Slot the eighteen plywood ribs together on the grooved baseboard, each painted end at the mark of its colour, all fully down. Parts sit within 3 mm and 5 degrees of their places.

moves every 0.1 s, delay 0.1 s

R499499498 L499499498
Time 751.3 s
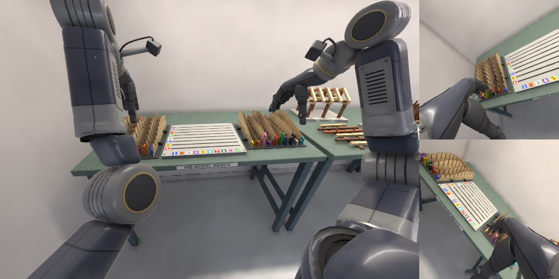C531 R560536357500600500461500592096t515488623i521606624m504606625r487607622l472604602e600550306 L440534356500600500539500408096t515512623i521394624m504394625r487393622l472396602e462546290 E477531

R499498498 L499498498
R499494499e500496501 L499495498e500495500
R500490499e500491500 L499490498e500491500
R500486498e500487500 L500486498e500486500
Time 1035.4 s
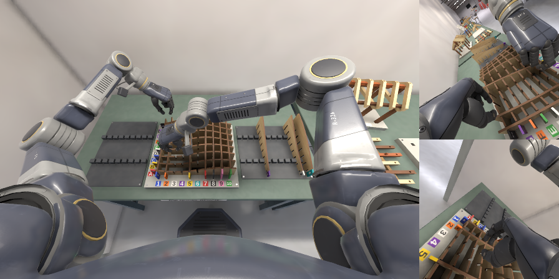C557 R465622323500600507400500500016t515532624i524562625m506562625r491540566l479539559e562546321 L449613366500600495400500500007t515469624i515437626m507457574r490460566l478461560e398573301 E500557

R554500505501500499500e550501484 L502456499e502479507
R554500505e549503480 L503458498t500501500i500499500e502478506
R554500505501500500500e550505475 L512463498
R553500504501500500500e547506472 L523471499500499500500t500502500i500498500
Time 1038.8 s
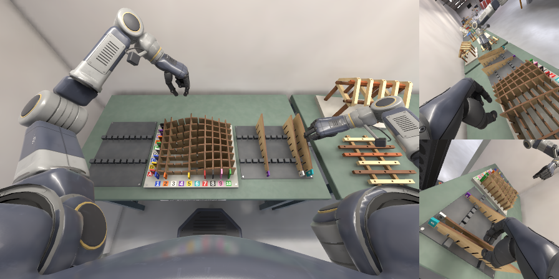C557 R616632340500598518400500500016t515532624i524562625m506562625r491540566l479539559e623565263 L470589366500600495400500500010t515471624i515436626m507457574r490460566l478461560e405560310 E500557

R497498499 L497500499
hold
hold
L499500498
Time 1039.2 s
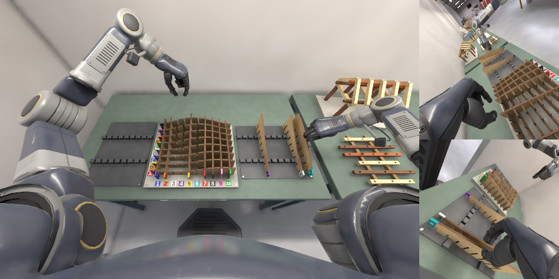C557 R616631340500598518400500500016t515532624i524562625m506562625r491540566l479539559e623565263 L469589367500600495400500500010t515471624i515436626m507457574r490460566l478461560e405560310 E500557

hold
R498503499
R498511500
R498517501
R498517501
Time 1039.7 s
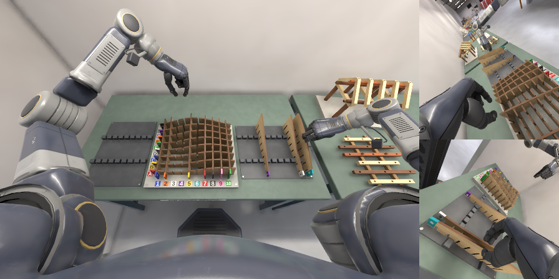C557 R616635341500598518400500500016t515532624i524562625m506562625r491540566l479539559e623567264 L469589366500600495400500500010t515471624i515436626m507457574r490460566l478461560e405560310 E500557

R499513500e497506505
R499506499e499500505
hold
hold
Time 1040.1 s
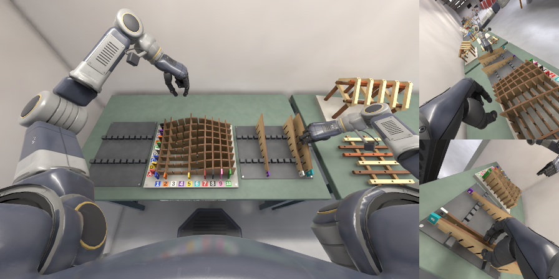C557 R615640341500598517400500500016t515532624i524562625m506562625r491540566l479539559e622569265 L469589366500600495400500500010t515471624i515436626m507457574r490460566l478461560e405560310 E500557

Rt500505500i500496500m500495500
hold
Ri500495500m500494500
Rt500504500i500495500m500494500
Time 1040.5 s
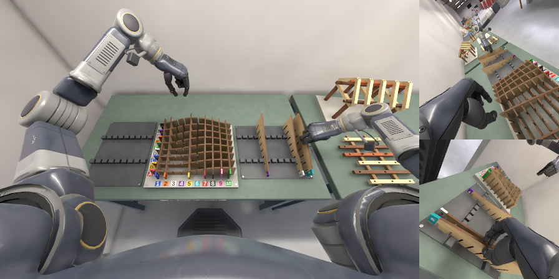C557 R615639341500598517400500500007t515536624i524558625m506557626r491540566l479539559e622569265 L469589366500600495400500500010t515471624i515436626m507457574r490460566l478461560e405560310 E500557

Rt500504500i500495500m500494500
Rt500501500i500495500m500499499
Rt500502499m500498499
Rt501511496i499497498m499494497r500500499l500501499
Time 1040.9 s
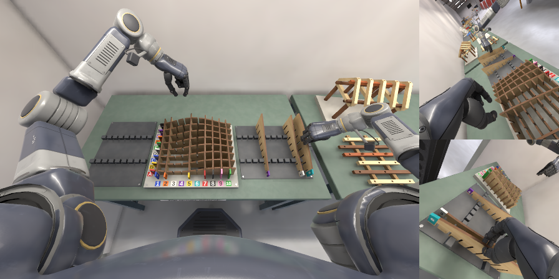C557 R615639341500598518400500500004t515536625i524554626m507555626r491540566l479539559e622569265 L469589366500600495400500500010t515471624i515436626m507457574r490460566l478461560e405560310 E500557

Rt502519493i498494497m499491496r500500497l500500498
Rt502522491i497492496m499490495l501500497
Rt502520492r500500497l501501497
Rr499500497l501501497
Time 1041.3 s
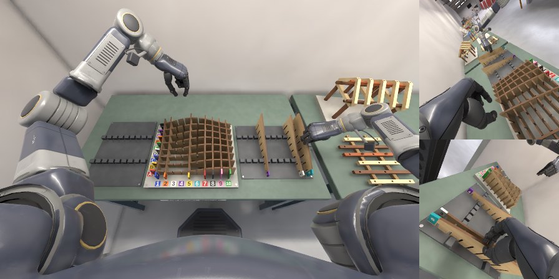C557 R615640341500598517400500500001t515538624i523554625m506554625r491540563l479539557e622569265 L469589366500600495400500500010t515471624i515436626m507457574r490460566l478461560e405560310 E500557

hold
Rr500500497l500500498
hold
R499495498r500501497l500500498
R500486498
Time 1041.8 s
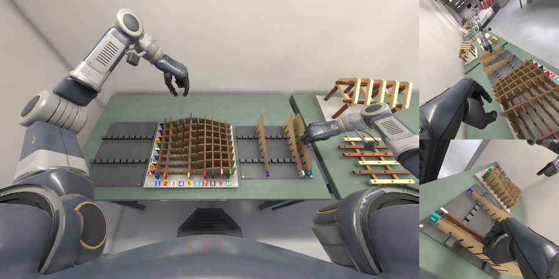C557 R615640341500598518400500500001t515538624i523554625m507554625r490540560l479540554e622569265 L469589366500600495400500500010t515471624i515436626m507457574r490460566l478461560e405560310 E500557

R502475498502500501500
R505465498505500503500r500501498l500501499
R506457498506500504500e504486491
R505450498504500503500e504479495
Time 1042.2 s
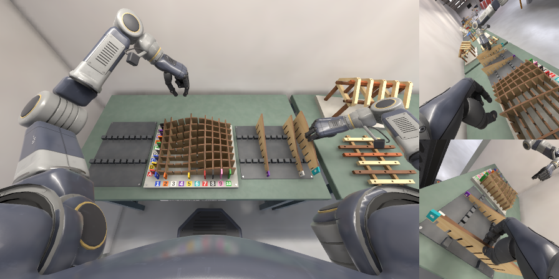C557 R617630341498598521400498500001t515538624i523554625m507554626r490541557l479540552e623566262 L469589366500600495400500500010t515471624i515436626m507457574r490460566l478461560e405560310 E500557

R501447498502500502500r499501499l500501499e503476496
R497446499e502476499
R487452499e502477498
R469468498e501485492
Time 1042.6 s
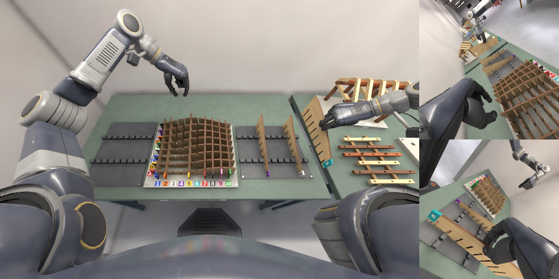C557 R617605341495597525400495500001t515538624i523554625m507554626r490542556l478542551e625554259 L469589366500600495400500500010t515471624i515436626m507457574r490460566l478461560e405560310 E500557

R455484497e501491489
R448494497e501498494
R446497497e500499496
R445499497e500498500 Le502499502
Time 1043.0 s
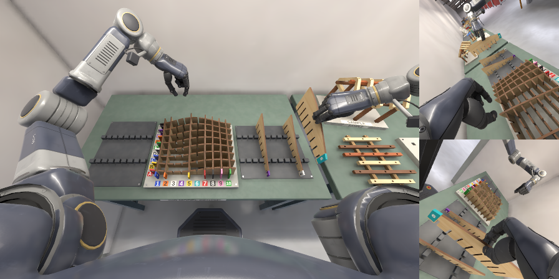C557 R601599340495597524400495500001t515538624i523554625m507554626r490542556l478542551e625551256 L469589367500600495400500500010t515471624i515436626m507457574r490460566l478461560e405560310 E500557

R445500497e500499503
R445499498e499495508
R445501496e498496512
R446500496e497496516
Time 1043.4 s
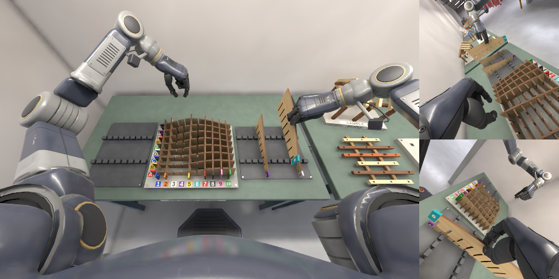C557 R577600340495597525400495500001t515538624i523554625m507554626r490542556l478542551e625550257 L469590366500600495400500500010t515471624i515436626m507457574r490460566l478461560e405561310 E500557

R446499497t501518493r500501500e496493520
R446500497e494493525
R446499497e492491528
R446499497e489487531
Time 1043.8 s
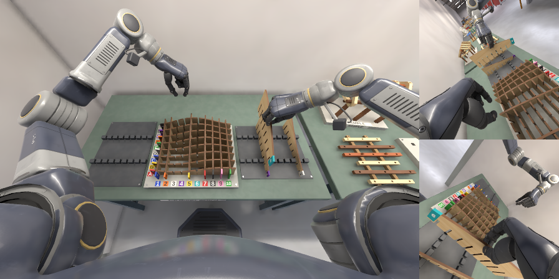C557 R554600339495597524400495500001t515538624i523554625m507554626r490543556l478542551e623547265 L469589366500600495400500500010t515471624i515436626m507457574r490460566l478461560e405560310 E500557

R446500497e485487535
R446499497e483492537
R446499497e480498539
R446500497
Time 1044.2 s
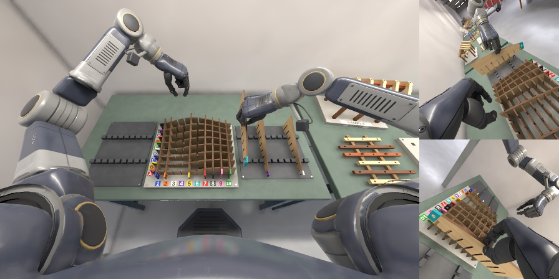C557 R530600338495597524400495500001t515538624i523554625m507554626r490543556l478542551e617541279 L469589366500600495400500500010t515471624i515436626m507457574r490460566l478461560e405560310 E500557

R447500496e472499540
R447499496e468498539
R447499497e463492537
R448499497e459488534
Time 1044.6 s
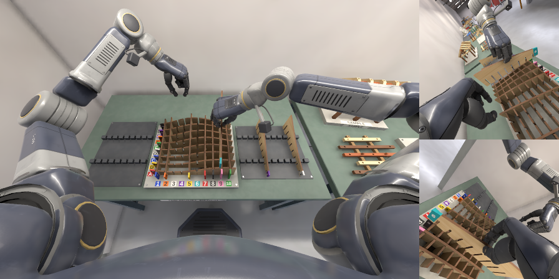C557 R507600337495597524400495500001t515538624i523554625m507554626r490543556l478542551e605539296 L469589366500600495400500500010t515471624i515436626m507457574r490460566l478461560e405560310 E500557

R453499497e460490528
R463499497e468493520
R476499498e477497513
R490499498
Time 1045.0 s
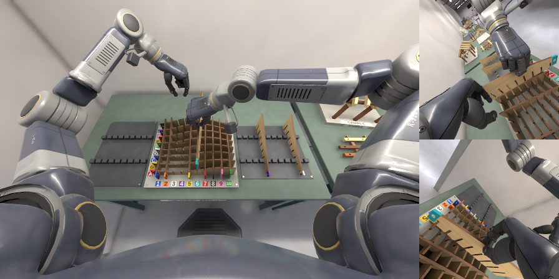C557 R487600336496597524400495500001t515538624i523554625m507554626r490543556l478542551e589534309 L469589366500600495400500500010t515471624i515436626m507457574r490460566l478461560e405560310 E500557

hold
hold
hold
hold
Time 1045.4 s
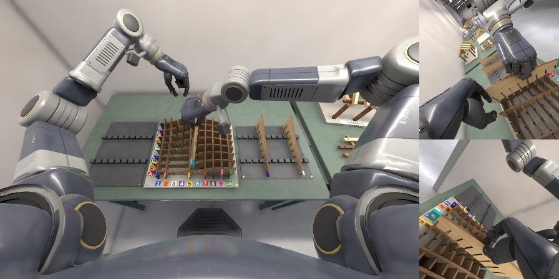C557 R484600336495597525400495500001t515538624i523554625m507554626r490543556l478542551e586534310 L469589366500600495400500500010t515471624i515436626m507457574r490460566l478461560e405560310 E500557

hold
hold
hold
R501500499
R502500499
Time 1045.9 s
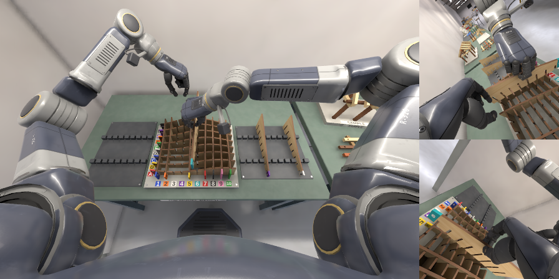C557 R484600336495597525400495500001t515538624i523554625m507554626r490543556l478542551e587534310 L469589366500600495400500500010t515471624i515436626m507457574r490460566l478461560e405560310 E500557

hold
hold
R500499498
R500500498 L501499499
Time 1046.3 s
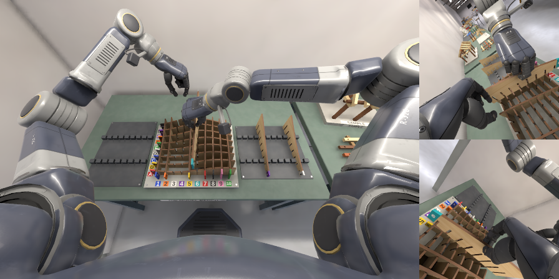C557 R485601336495597525400495500001t515538624i523554625m507554626r490543556l478542551e587534310 L469589366500600495400500500010t515471624i515436626m507457574r490460566l478461560e405560310 E500557

R501506499501497500500t500518493m499489494 L511499499
R502514500501495501500 L525500498
R502512500500496501500 L535503498
L537506499t500499500i500501500
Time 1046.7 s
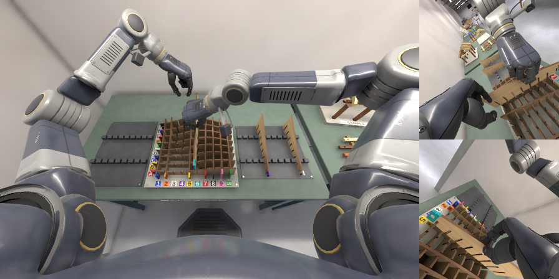C557 R485604337494597525400495496001t515538624i523554625m507554626r490543556l478542551e588538311 L474589366500600495400500500010t515471624i515436626m507457574r490460566l478461560e408561311 E500557

R501500499 L525511499e513501507
R500499499 L509516498t500497500i500502500e504506501
L500519498501500500500t501496499i501505499l500500499e500509499
L498519498t500498500i500502500l501500500e499510498
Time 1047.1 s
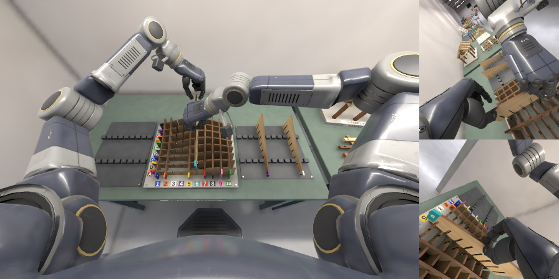C558 R485605337493597525400494495001t515538624i523554625m507554626r490543556l478542551e587540311 L484594366500600495400500500008t515470624i515437626m507457574r490460566l478461560e412562314 E500557

L499512499e501508499
L501504499
Li500499500
Lt500498500i500504500
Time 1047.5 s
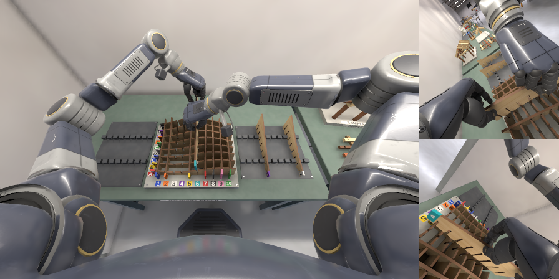C557 R485605337493597525400494495001t515538624i523554625m507554626r490543556l478542551e588540311 L485600366500600495400500500005t515468624i516439626m507457574r490460566l479461560e413565313 E500557

Lt500495500i500506500
hold
Lt500495500i501507500
Lt500495500i501506499
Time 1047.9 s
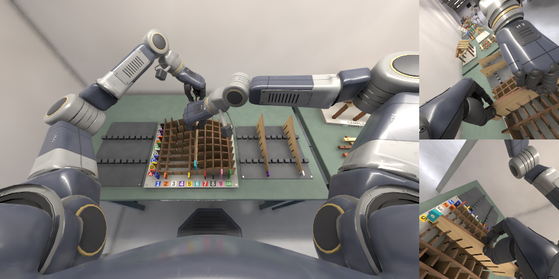C557 R485605337493597525400494495001t515538624i523554625m507554625r490543556l478542551e588540311 L485600366500600495400500500000t515464624i516443626m507457574r490460566l479461560e412565313 E500557

Lt500498499
Lt501491497i502510496m500500499r500500499l500500499
Lt502481493i503514494m500500497r500500497l500500497
Lt503476490i503516492
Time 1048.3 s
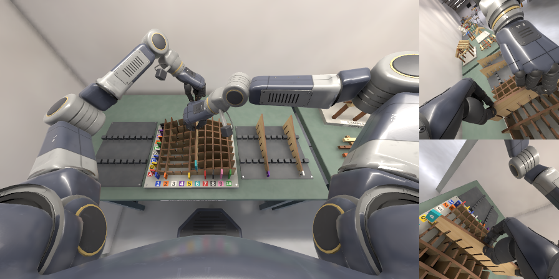C557 R485605337493597525400494495001t515538624i523554625m507554626r490543556l478542551e588540311 L485600366500600495400500500000t515465625i517448626m507457574r490460566l479461559e412565313 E500557

Lm500500497r500500497
Lm500500497r500500497l501500498
Lt502481492i503519491m500500497l501499498
Lt502482493m500500497r500500497l501499498
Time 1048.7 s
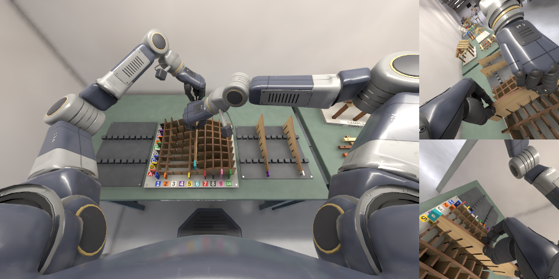C557 R485605337493597525400494495001t515538624i523554625m507554625r490543556l478542551e588540311 L485600366500600495400500500000t515461624i516446626m507457570r490460562l479461556e412565313 E500557

Lm500500497r500500497l500500498
hold
Lm500500497r500499497l500500498
hold
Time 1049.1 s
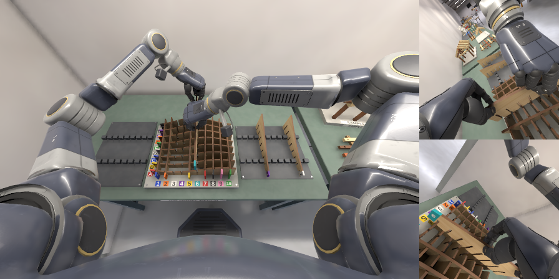C557 R485605337493597525400494495001t515538624i523554625m507554625r490543556l478542551e588540311 L485600366500600495400500500000t515461624i517446626m507457566r490460558l479460553e412565313 E500557

hold
Lt503482493m500499498r499499499l500499499
hold
hold
L501499498m500499500r500498499l500499499
Ri499492497m498488494
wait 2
R499500499500501498500 L499501499500501499500
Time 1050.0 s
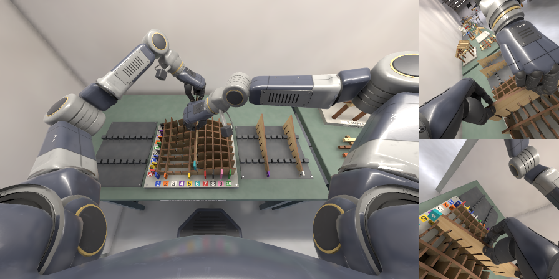C557 R485605337493597525400494495001t515538624i524554625m507554626r490543556l478542551e588540311 L485600366500600495400500500000t515462624i517446626m507455563r490457556l478458551e412565313 E500557

R499503499500501497500 L499504499500501497500
R499510499e494499503 L499511498
R499517499 L500518498
R500520499 L500522498
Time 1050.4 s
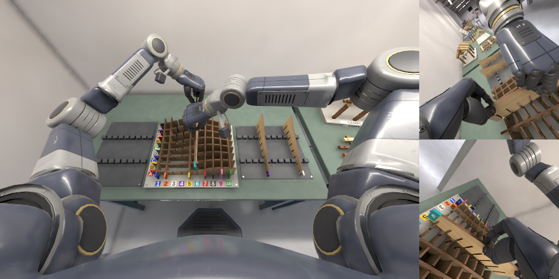C557 R485608337496597524400497496001t515538624i524554625m507554626r490543556l478542551e586538312 L485603366503600495400503500000t515462624i517446626m507455563r490457556l478458551e412568312 E500557

R501521499 L501522499
R501522499 L500523499
R500522499 L500523498e502508499
R500519499 L500520498
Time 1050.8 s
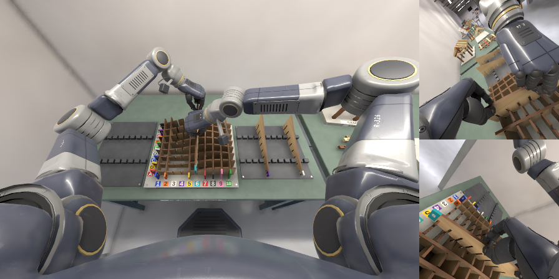C557 R484618337496597524400497496001t515538624i524554625m507553626r490543556l478542551e585543313 L485612366503600495400503501000t515461624i517446626m507455563r490457556l478458551e412573311 E500557

R500516499e495506503 L500517499
R500515499 L500516499
R501515499 L500516499
R501515499 L500516499
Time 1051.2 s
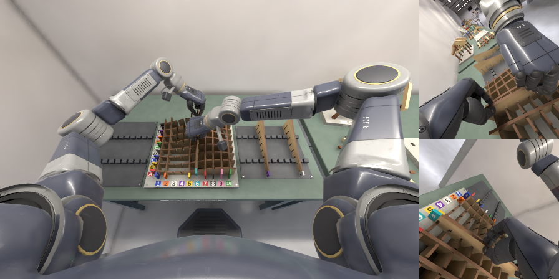C557 R484626337496597525400497496001t515538624i524554625m507553626r490543556l478542551e583546314 L485620367503600495400503500000t516462624i517446626m507455563r490457556l478458551e413576311 E500557

R500514499t500513496i499494498m498491496 L500514499
Rt500505499i500498500m499497499 L500509499
Rt500499500i500501500m500501500
R501499499t500498500i500502500m501502500
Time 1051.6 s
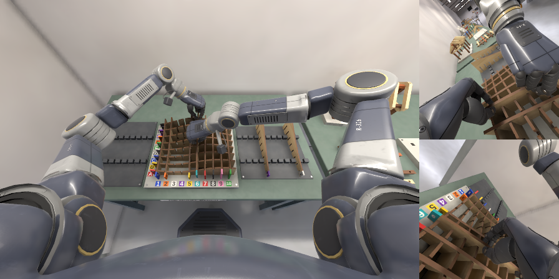C557 R484630337496597524400497495002t515537625i524555626m507554626r490543556l478542551e583550315 L485625366503600495400503501000t516462624i517446626m507455563r490457556l478458551e413579310 E500557

R501499499t500497499i500503499m501503499
Rt500496499i500504499m500504499
Rt500497500
Rt500499500i500503500m500505500r500499502l500499502
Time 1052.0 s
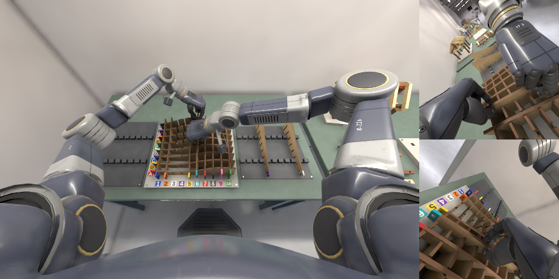C557 R485630337496597525400497496010t515534624i524558625m507558625r490543556l478542551e583550315 L485625366502600495400502501000t516462624i517446626m507455563r490457556l478458551e413579310 E500557

Rm500503500r500497504l500499503
Ri500501501m499502500r500498507l501497504
Rm499500500l501499505
Rr500500504
